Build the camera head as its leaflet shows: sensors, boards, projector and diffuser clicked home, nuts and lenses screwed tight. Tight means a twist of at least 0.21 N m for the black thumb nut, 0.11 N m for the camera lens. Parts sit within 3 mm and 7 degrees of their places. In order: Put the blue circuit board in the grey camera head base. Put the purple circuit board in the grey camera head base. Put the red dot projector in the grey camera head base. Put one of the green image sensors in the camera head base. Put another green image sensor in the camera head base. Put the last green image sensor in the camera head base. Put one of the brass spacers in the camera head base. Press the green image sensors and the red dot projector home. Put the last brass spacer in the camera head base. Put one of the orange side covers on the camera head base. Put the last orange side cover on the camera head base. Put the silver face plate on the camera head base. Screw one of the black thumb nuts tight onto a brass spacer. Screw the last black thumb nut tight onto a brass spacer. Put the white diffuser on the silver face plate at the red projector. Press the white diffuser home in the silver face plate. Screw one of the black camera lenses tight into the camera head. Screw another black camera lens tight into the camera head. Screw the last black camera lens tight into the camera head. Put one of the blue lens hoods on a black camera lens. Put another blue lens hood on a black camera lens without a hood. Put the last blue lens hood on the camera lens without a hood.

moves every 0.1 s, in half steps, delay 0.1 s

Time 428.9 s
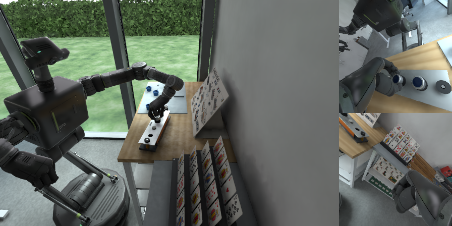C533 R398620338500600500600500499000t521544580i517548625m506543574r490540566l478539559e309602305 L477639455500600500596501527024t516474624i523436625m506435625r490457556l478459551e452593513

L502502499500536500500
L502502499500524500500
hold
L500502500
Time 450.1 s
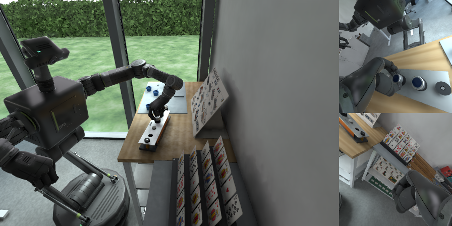C533 R398620338500600500600500499000t521544580i517548625m506543574r490540566l478539559e309602305 L478640455500600499598500519023t516472624i525434625m506433625r490457556l478458551e452590512

L499498498503552501500
hold
Lt500473490i497513496
L497498499500500500500
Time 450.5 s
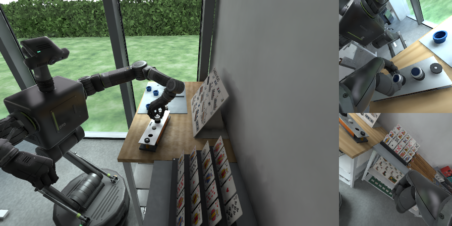C533 R398620338500600500600500499000t521544580i517548625m506543574r490540566l478539559e309602305 L478640455500600500600500496024t516472624i525434625m506433625r490457556l478458551e453589507

hold
Lt500478493i498511497m499511496
L497498499500496500500t500491498i499504499m500504499
L497500499500488500500t500501500i500499500m500499500
L499500498500452500500
L499500498500412500500t500501500i500498500m500498500e480502562
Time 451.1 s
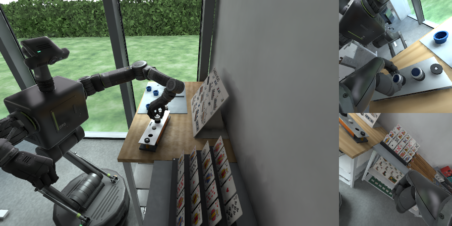C533 R398620338500600500600500499000t521544580i517548625m506543574r490540566l478539559e309602305 L478640455500600500600500502027t516474624i524432625m506431625r490457556l478458551e453590509

L499498503498386501500t500501500i500498500m500498500
L497496503498382501500t500505500i500496500m500495500r500500501l500500501e453496600
L497496503498378501500t500507500i500495500m500497500r500500503l500501504
L496496502498380501500t500505500i499497500m500498500r500501503l500501503e440494595
